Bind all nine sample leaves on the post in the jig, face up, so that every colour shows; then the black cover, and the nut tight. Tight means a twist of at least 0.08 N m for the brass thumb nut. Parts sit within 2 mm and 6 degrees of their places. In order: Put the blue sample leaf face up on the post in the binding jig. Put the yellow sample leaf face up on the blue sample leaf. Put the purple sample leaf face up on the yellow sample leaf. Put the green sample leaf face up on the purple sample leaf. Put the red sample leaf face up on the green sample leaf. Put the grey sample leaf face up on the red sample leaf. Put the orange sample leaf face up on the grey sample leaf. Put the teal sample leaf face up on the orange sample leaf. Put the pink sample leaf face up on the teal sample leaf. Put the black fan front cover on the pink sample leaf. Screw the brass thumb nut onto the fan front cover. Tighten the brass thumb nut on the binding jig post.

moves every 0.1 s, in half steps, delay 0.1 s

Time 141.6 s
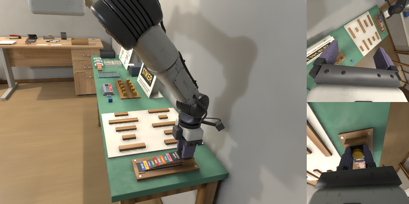C525 R533603387500600500530500405024e489497352 L494518509546574450456470415094e441527594

hold
hold
R500500500500524500500
R500500500500568500500e500498500
R500500500500600500500
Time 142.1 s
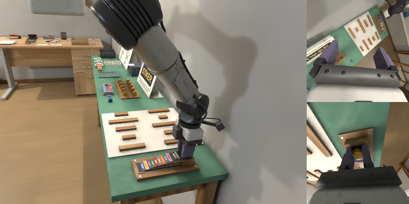C525 R533603387500600500518500402024e489497352 L494518509546574450456470415094e441527594

R500500500500610500500
R500500500500612500500
R500500500500614500500
R500500500500612500500
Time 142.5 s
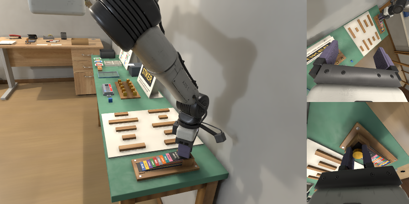C525 R533603387500600500443500418024e487499351 L494519509546574450456470415094e441527594

R500500500500612500500
R500500500500612500500e500502500
R500500500500614500500
R500500500500614500500
